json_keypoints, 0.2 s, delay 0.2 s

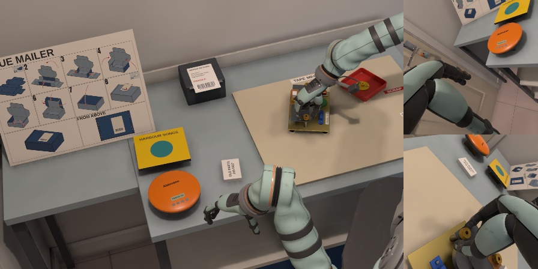R 371 -387 66, 0 -1 -100, 80 60 -1, 12, tips 13 22 104, 13 57 106, 5 36 61. L 392 103 193, 0 0 -100, -100 0 0, 81, tips 13 10 103, 18 -89 104, 3 -89 105. Base. Camera 83 775 1222, 33 -62 -71, -92 -39 -8
{"right": {"points": [371.7, -385.6, 186.0, 358.3, -396.3, 66.1, 384.0, -377.3, 65.8], "thumb": [13.0, 21.9, 104.3], "index": [13.0, 56.9, 105.8], "middle": [5.2, 36.1, 61.3]}, "left": {"points": [392.1, 102.4, 313.4, 341.6, 102.6, 193.5, 442.2, 102.6, 193.3], "thumb": [12.8, 10.3, 103.3], "index": [17.8, -89.0, 104.3], "middle": [3.4, -89.5, 105.3]}, "base": [0.0, 0.0, 0.000]}

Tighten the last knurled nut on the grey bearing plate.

{"right": {"points": [372.2, -387.7, 187.0, 369.9, -403.2, 67.0, 375.6, -371.8, 67.1], "thumb": [12.9, 21.8, 104.0], "index": [13.0, 57.0, 105.7], "middle": [5.2, 36.9, 62.7]}, "left": {"points": [391.4, 102.2, 313.6, 341.0, 102.3, 193.7, 441.6, 102.2, 193.6]}}
